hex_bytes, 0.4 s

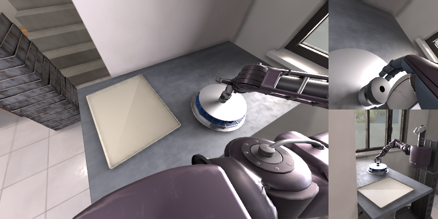R 291 395 334, 0 100 0, 52 0 85, 53, tips 9 6 104, 21 72 105, 6 72 106, -8 35 51, -19 34 46. Base. Head -20 57. Camera 510, 0 84 54, 100 0 0

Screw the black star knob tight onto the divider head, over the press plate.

80080478580080080061481380E7FE8008008008008008008017F08358027F9821800800800800800
